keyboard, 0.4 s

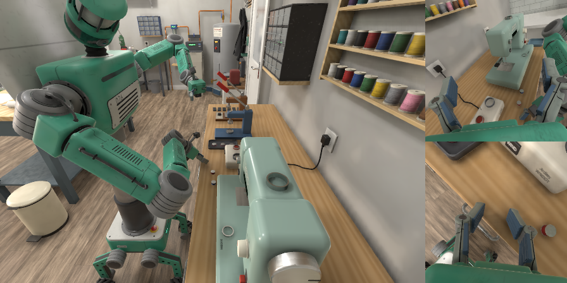R -53 583 788, 56 74 37, 55 0 -84, 38. L -29 272 836, 46 14 -88, -89 2 -46, 116. Camera 605, -1 52 85, 100 1 0

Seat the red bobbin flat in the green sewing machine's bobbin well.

R> d12 r25 s24 e1 j1
